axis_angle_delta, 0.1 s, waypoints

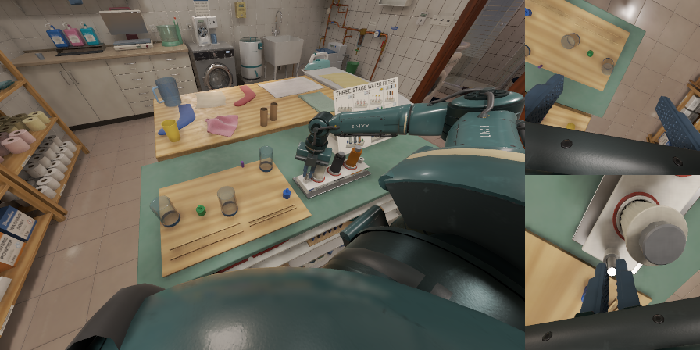R 390 -457 84, 1 1 -100, -82 -58 -1, 10. L 416 29 569, 0 0 -100, 0 100 0, 110. Base. Head -34 46. Camera 96 -45 567, 57 -39 -72, -57 -82 0

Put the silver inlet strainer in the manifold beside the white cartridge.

right position: 0.0 0.0 -0.9; rotation: 0.35 0.94 0.03 0.5; gripper: 0.0
left position: 0.0 0.0 -0.1
base: 0.0 0.0 0.0
head: 0.2 -0.2
